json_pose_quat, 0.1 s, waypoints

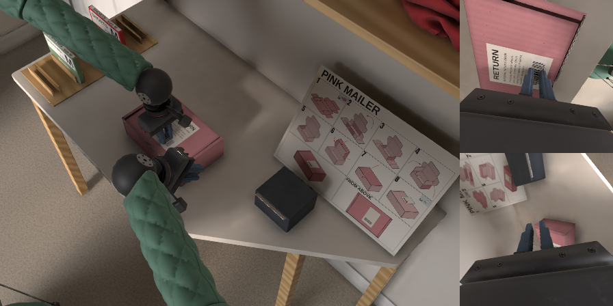R 686 -178 200, 71 3 -70, -70 -3 -71, 14. L 731 23 90, 3 0 -100, -100 -4 -3, 12. Base. Camera 347 -704 1185, 36 43 -82, 76 -65 0
{"right": {"position": [0.686, -0.178, 0.200], "rotation": [0.276, -0.666, 0.640, -0.268], "gripper": 0.014}, "left": {"position": [0.731, 0.023, 0.090], "rotation": [0.011, -0.721, 0.692, -0.010], "gripper": 0.012}, "base": [0.000, 0.000, 0.000]}

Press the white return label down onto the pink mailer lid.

{"right": {"position": [0.682, -0.205, 0.202], "rotation": [0.279, -0.664, 0.640, -0.269], "gripper": 0.054}, "left": {"position": [0.731, 0.026, 0.116], "rotation": [0.010, -0.721, 0.693, -0.009], "gripper": 0.052}}
